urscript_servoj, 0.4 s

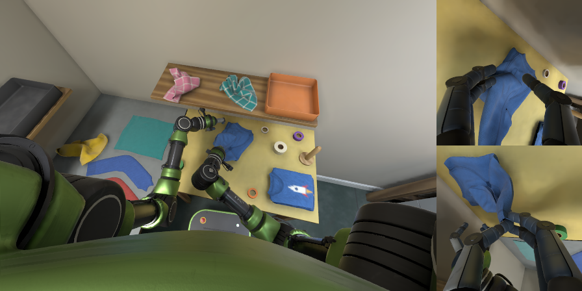R joints -60 -5 113 -62 -84 -94, 415 62 157, 48 8 -87, -80 46 -39, 0, tips 0 -1 141, 12 6 145, -12 4 143. L joints -1 2 96 66 -61 88, 605 80 126, 50 -34 -80, 21 -84 49, 44, tips 0 31 146, 12 -30 147, -12 -30 147. Torso joints 670. Base. Camera 96 9 876, 45 6 -89, 13 -99 0
servoj([-1.0490, -0.0884, 1.9719, -1.0785, -1.4713, -1.6477]) # right
rq_move(255) # right
set_thumb([0.000, -0.001, 0.141]) # right
set_index([0.012, 0.006, 0.145]) # right
set_middle([-0.012, 0.004, 0.143]) # right
servoj([-0.0132, 0.0404, 1.6707, 1.1443, -1.0693, 1.5332]) # left
rq_move(167) # left
set_thumb([0.000, 0.031, 0.146]) # left
set_index([0.012, -0.030, 0.147]) # left
set_middle([-0.012, -0.030, 0.147]) # left
set_torso([0.670])
set_base([0.000, 0.000, 0.0000])

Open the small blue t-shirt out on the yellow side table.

servoj([-1.1286, -0.1437, 1.9821, -1.0638, -1.5624, -1.6196]) # right
set_thumb([0.000, 0.010, 0.134]) # right
set_index([0.012, -0.007, 0.138]) # right
set_middle([-0.012, -0.006, 0.139]) # right
servoj([-0.0394, -0.0040, 1.7555, 0.9957, -0.9905, 1.7734]) # left
rq_move(173) # left
set_thumb([0.000, 0.029, 0.146]) # left
set_index([0.012, -0.029, 0.147]) # left
set_middle([-0.012, -0.029, 0.147]) # left
